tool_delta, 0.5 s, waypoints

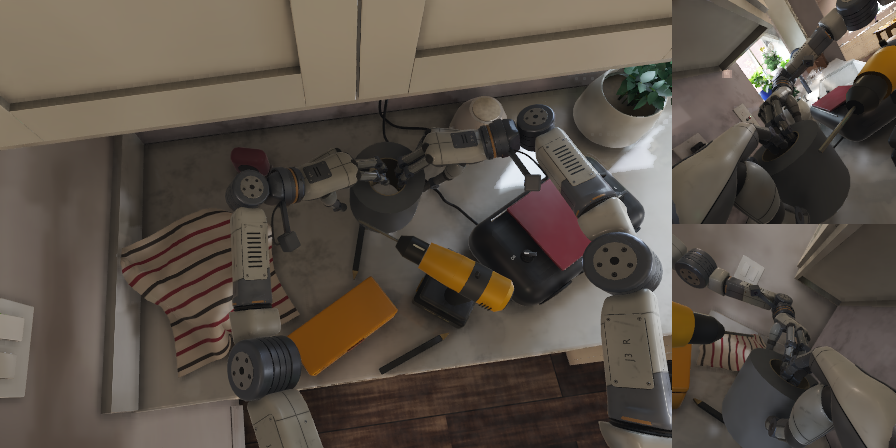R 119 745 363, -54 82 -18, -84 -55 3, 36, tips 15 18 124, 23 71 125, 6 67 124, -10 43 56, -22 42 51. L 24 744 344, 48 87 12, -78 49 -40, 79, tips 15 0 124, 24 -94 126, 6 -95 125, -10 -41 62, -22 -39 56. Camera 1833, -3 93 35, 100 3 0

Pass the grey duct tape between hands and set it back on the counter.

R500501499499500500485t502518496i499492498m500495499r500500500l501500500 L501498497500500500499t500501500m500501500r500500503l501500503
